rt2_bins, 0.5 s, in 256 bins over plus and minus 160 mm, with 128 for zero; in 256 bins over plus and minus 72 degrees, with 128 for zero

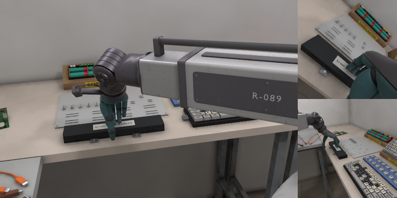R 615 260 28, -11 2 -99, 95 -30 -11, 75, tips 15 2 122, 21 93 122, 4 91 121, -13 93 120, -28 93 103. Base. Camera -117 513 494, 80 -41 -44, -47 -88 -4

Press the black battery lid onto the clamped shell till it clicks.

0 128 128 142 128 128 128 41 128 128 128 128 128 128 128 130 129 128 128 128 128 128 128 128 128 128
